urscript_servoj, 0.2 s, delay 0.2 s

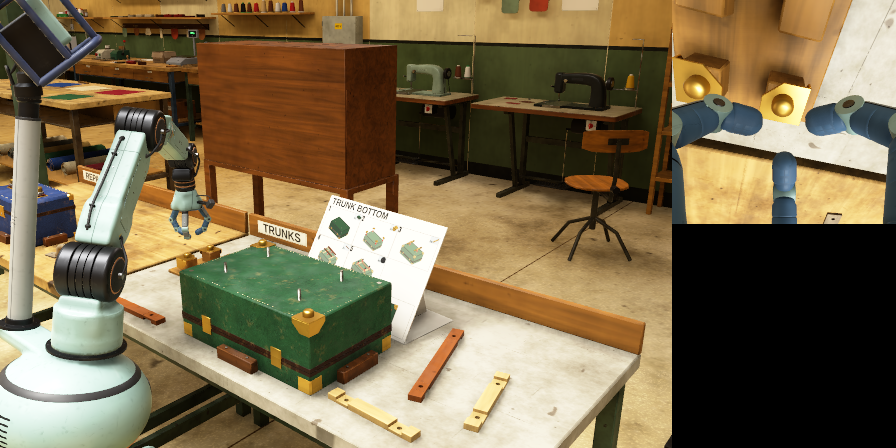R joints -36 31 78 -8 60 -124, 463 334 121, 3 1 -100, -96 29 -2, 33, tips 0 -25 133, 21 12 133, -21 13 132. Torso joints 160. Base. Camera -691 -1265 774, 72 63 -31, 66 -75 -1
servoj([-0.6222, 0.5475, 1.3652, -0.1351, 1.0425, -2.1725])
rq_move(195)
set_thumb([0.000, -0.025, 0.133])
set_index([0.021, 0.012, 0.133])
set_middle([-0.021, 0.013, 0.132])
set_torso([0.160])
set_base([0.000, 0.000, 0.0000])

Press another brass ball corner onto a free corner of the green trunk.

servoj([-0.6420, 0.6089, 1.2751, -0.1317, 1.1105, -2.1894])
set_thumb([0.000, -0.025, 0.132])
set_index([0.022, 0.012, 0.133])
